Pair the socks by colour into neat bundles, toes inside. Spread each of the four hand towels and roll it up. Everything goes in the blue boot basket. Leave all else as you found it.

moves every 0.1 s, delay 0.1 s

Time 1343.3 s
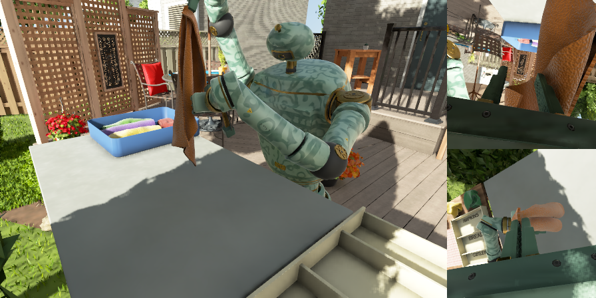C523 R480482439475584453447529580004e500486517 L485549440470540586406499467043e563566389

R501499501500497502500 L501493500
R501499501501497502500 L501492501
R501499501501497502500 L501492500
R500499501501497502500 L501492500
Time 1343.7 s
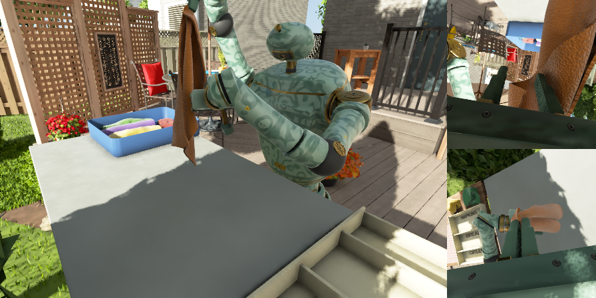C523 R481482439474584453443526578004e499486517 L485547440472541587405499470043e562564389

R500499501501496502500 L501492501
R501499500501496502500 L501492501
R501499500501497502500 L501493500
L501496500
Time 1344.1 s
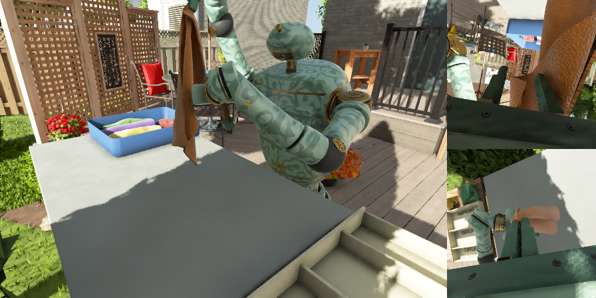C523 R481482439475584453438524575004e500486517 L486543440472541587405500469043e562561389

R501500501500499501500
hold
hold
hold
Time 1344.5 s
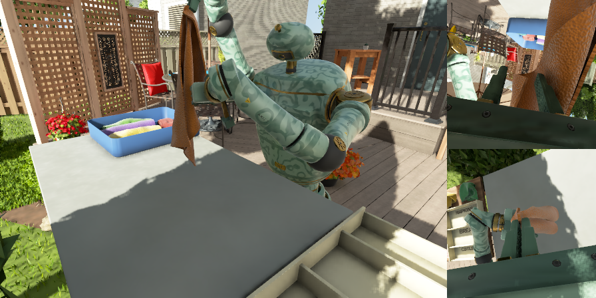C523 R481483439474584452437523574004e499486518 L486543440472540587405500469043e562561389

hold
hold
hold
hold
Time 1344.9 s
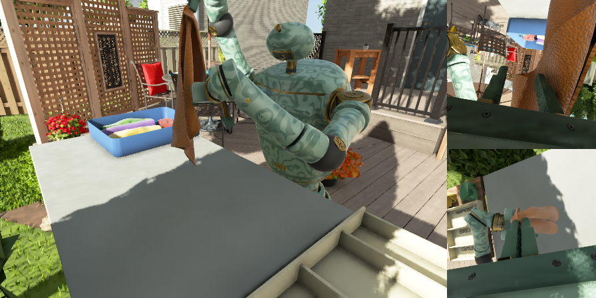C523 R481483439474584452437523574004e499486518 L486543440472540587405499469043e562561389

hold
hold
hold
hold
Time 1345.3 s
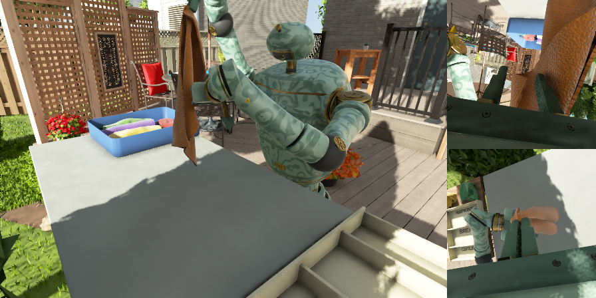C523 R481483439474584452437523574004e499486518 L486543440472540587405499469043e562561389

hold
L499499502500500500492
L498499503500500499485
L497499503
L498498502
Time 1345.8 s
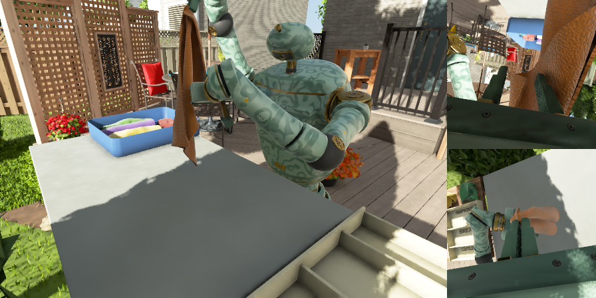C523 R481483439474584452437523574004e499486518 L485543441472541587405500469043e561561390

L499499501
L500499501
hold
L501499501499500500493
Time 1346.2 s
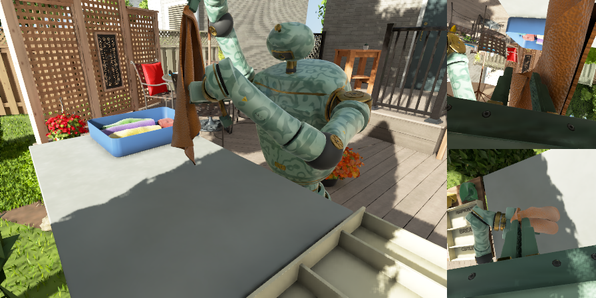C523 R481483439474584452437523574004e499486518 L484543441472541587405500469028e560561390

hold
L500500500
L500500500500500500493
hold
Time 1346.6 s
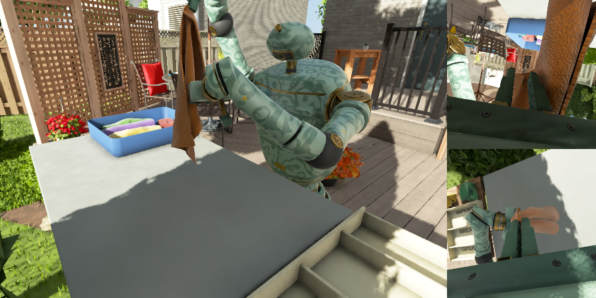C523 R481483439474584452437523574004e499486518 L484543441472541587405500469014e560560390

L500499500500500500486
hold
hold
hold
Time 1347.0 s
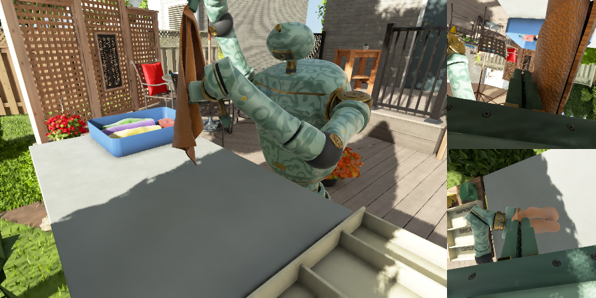C523 R481483439474584452437523574004e499486518 L484543441472541587405500469003e560560390

hold
hold
hold
hold
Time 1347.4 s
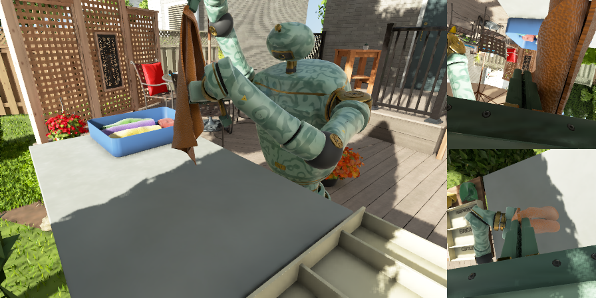C523 R481483439474584452437523574004e499486518 L484543441472541587405500469003e560560390

hold
hold
hold
hold
R500499501497505496500 L503497496499499501500
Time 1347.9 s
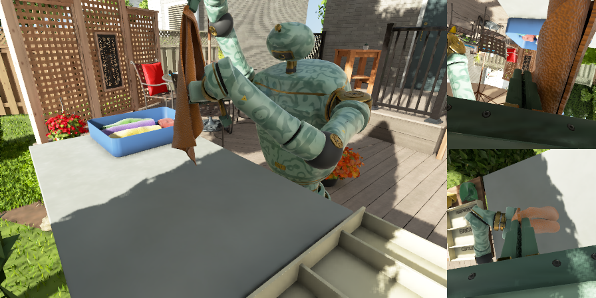C523 R481483439474584452437523574004e499486518 L484543441472541587405500469003e560560390

R499500501494511491500 L506494492497498501500
R499501501493513489500 L507492491496497501500
R499501501493512489500 L506492491496497501500
R498500501493512489500 L506492491496498502500
